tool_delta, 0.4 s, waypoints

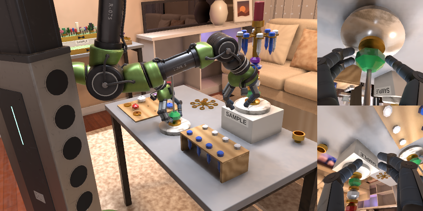R 250 358 828, 4 94 34, -99 0 11, 31, tips 0 -24 146, 12 24 147, -12 24 147. L 36 492 1029, 29 91 -29, 64 4 76, 62, tips 0 40 140, 12 -39 140, -12 -39 141. Base. Camera 538, -3 39 92, 100 7 0

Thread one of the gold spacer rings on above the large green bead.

R500500500500500500501t500500500i500500500m500500500 L550498455497500496485t500493495i500505496m500506495 B500500500
